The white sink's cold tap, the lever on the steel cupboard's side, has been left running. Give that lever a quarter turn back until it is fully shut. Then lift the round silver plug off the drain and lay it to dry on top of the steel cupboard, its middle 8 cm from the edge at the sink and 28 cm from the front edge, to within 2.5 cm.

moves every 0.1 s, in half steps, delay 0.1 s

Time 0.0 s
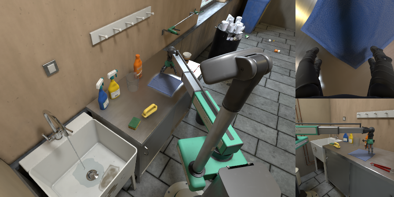C546 R557765598500600500401500485126t518426647i518574647m482574647r482426647e563703574

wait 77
R478500477498500508500t500505500i500495500m500495500r500505500
R455498453495500515500t500512500i500488500m500488500r500512500
R442496435496500520500t500511500i500489500m500489500r500511500
R436494429496500522500t500509499i500490499m500490499r500510499
R431492423493500523500t500506500i500490500m500490500r500511500
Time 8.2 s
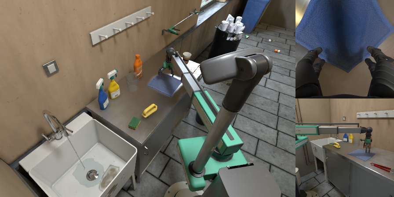C546 R547764587488599497402488485108t518438647i518562647m482562647r482438647e559703563

R429490423493500525500t500505500i500489500m500489500r500511500
R431488425494500525500t500506500i500488500m500488500r500512500
R431486423494500525500t500507500i500489500m500489500r500511500
R431484423493500523500t500508500i500489500m500489500r500511500
R433482424493500523500t500508500i500488500m500488500r500512500
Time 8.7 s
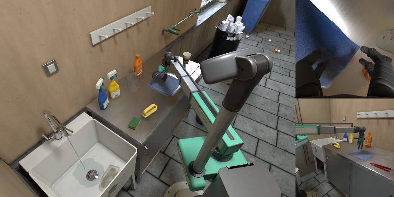C546 R526761565466594492407465486081t518448647i518545647m482545647r482455647e554703545

R434480422494500521500t500508500i500488500m500488500r500512500
R434480422494500519500t500509500i500488500m500488500r500512500
R434480422494500519500t500509500i500495500m500495500r500505500
R434480420494502519500t500512500i500495500m500495500r500504500
R436480420495502517500t500505500i500498500m500498500
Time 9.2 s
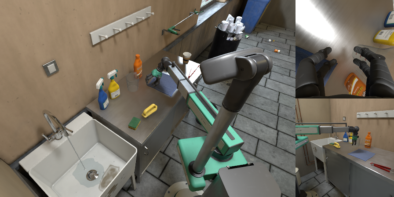C546 R507756544449585487416448489052t518462647i518530647m482530647r482470647e547703526

R437480419495500515500t500507499i500486497m500486497r500514497
R436482420496500513500t500504500i500499500m500499500r500501500
R437482419496502513500t500508499i500492498m500492498r500508498
R437482419496502513500t500502500i500505501m500505501r500495501
R437482417496500513500i500505501m500505501
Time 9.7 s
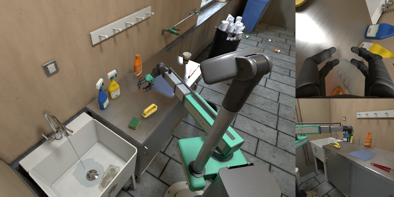C546 R489750521438577485423436493033t518473646i518522646m482522646r482478646e538703506

R437484419497500512500r500494501
R437484417497502512500
R437484417495502511500i500501500m500501500
R439484417495500509500
R437486419497500510500
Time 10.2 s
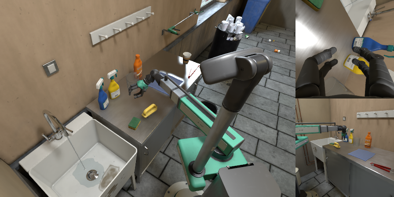C546 R471746498430569483430429496040t518472646i518528647m482528647r482472647e527703486

R437486417497502510500
R437486417495502509500
R437486419495500509500
R434486420496500507500
R432486419496500507500
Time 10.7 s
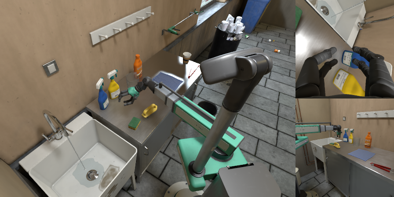C546 R453742474425563482436423499040t518472646i518528647m482528647r482472647e515703466

R432486421497502510500
R429486424497502510500
R426486426496500507500
R422486431496500507500
R419486436498500508500
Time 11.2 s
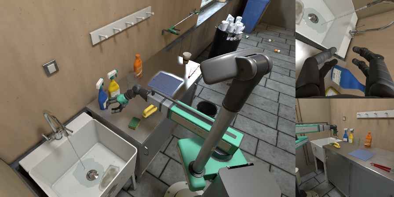C546 R433738453420557480441419502040t518472646i518528647m482528647r482472647e500703449

R416486439498500508500
R411488448496500505500
R406490457496500505500
R401490468498500506500
R398492478
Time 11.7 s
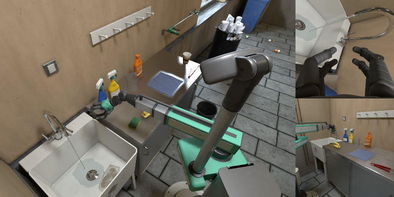C546 R408735438417552479446416505040t518472646i518528647m482528647r482472647e478703439

R398494484499500504500
R403494490
R417496492
R435496493499500502500
R463496497
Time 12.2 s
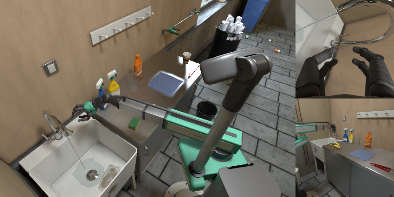C546 R382734435416550479448415505040t518472646i518528647m482528647r482472647e455703438

hold
hold
hold
R500500500
hold
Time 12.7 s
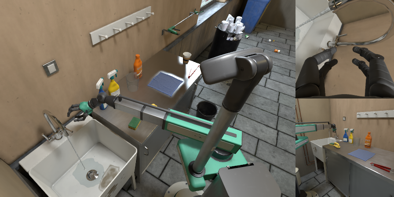C546 R379734434416550479448414505040t518472646i518528647m482528647r482472647e454703438

hold
hold
hold
hold
hold
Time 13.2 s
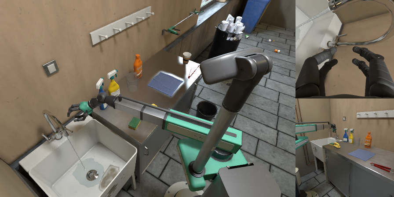C546 R379734434416550479448414505040t518472646i518528647m482528647r482472647e454703438

hold
hold
R500502500
R500510500e500510500
R500522500e500522500
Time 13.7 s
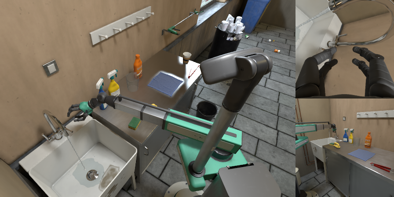C546 R379734435416550479448415505040t518472646i518528647m482528647r482472647e454704438

R500534500e500534500
R500544500e498540499
R500554500e496544499
R500556500e496544499
R500552500e498542499
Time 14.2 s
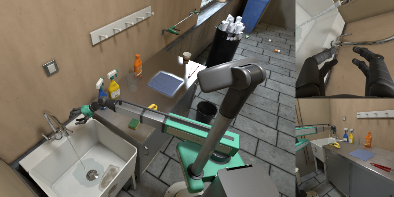C546 R379745435416551479447415505040t518472646i518528647m482528647r482472647e454715438

R500548500e498542499
R500550500e498542499
R500548500e500542500
R500550500e498542499
R500548500e500542500
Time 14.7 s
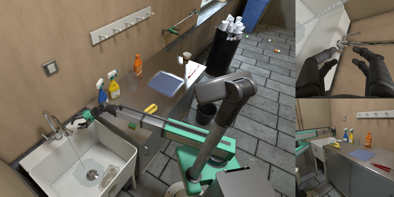C546 R379758435417551479447415505040t518472646i518528647m482528647r482472647e454728438

R500548500e501542498
R500548500e500542500
R500548500e500542500
R500550500e498542499
R500546500e500542500
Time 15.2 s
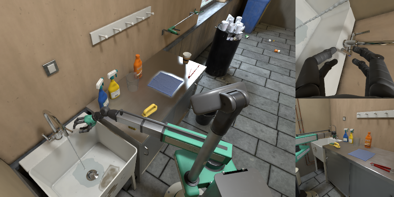C546 R379770435417551479447415505040t518472646i518528647m482528647r482472647e454740438

R500536500e504542499
R500522500e504528499
R500508500e500510500
hold
hold
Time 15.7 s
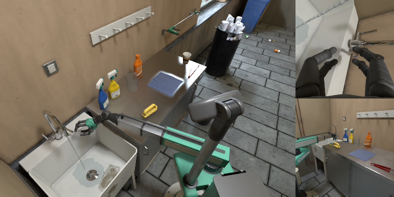C546 R379777434416550479448414505040t518472646i518528647m482528647r482472647e454746438

hold
hold
hold
hold
hold
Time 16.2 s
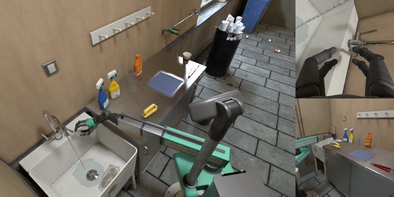C546 R379777434416550479448415505040t518472646i518528647m482528647r482472647e454746438

hold
hold
hold
hold
hold
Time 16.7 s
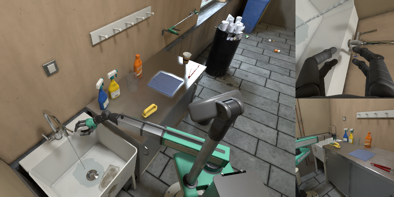C546 R379777434416550479448415505040t518472646i518528647m482528647r482472647e454746438

hold
hold
hold
hold
hold
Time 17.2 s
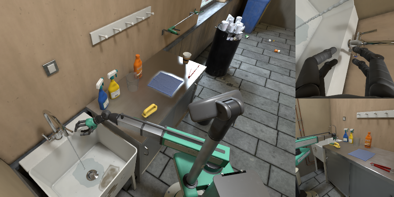C546 R379777434416550479448415505040t518472646i518528647m482528647r482472647e454746438

hold
hold
hold
hold
hold
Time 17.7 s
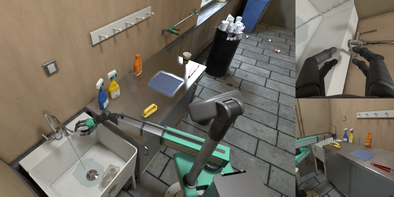C546 R379777434416550479448415505040t518472646i518528647m482528647r482472647e454746438

hold
hold
hold
hold
hold
